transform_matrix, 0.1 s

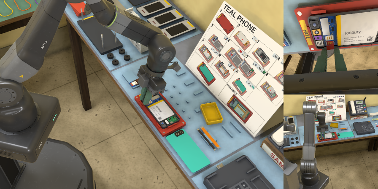R 496 166 45, -21 -20 -96, 69 -72 0, 15. Base. Camera 696 -681 1087, -16 63 -76, 97 24 0
matrix: 0.693 0.691 -0.207 0.496 0.661 -0.723 -0.201 0.166 -0.288 0.002 -0.958 0.045; gripper: 0.015
base: 0.000 0.000 0.000

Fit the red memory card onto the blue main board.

matrix: 0.675 0.710 -0.202 0.495 0.679 -0.705 -0.207 0.166 -0.289 0.002 -0.957 0.040; gripper: 0.013
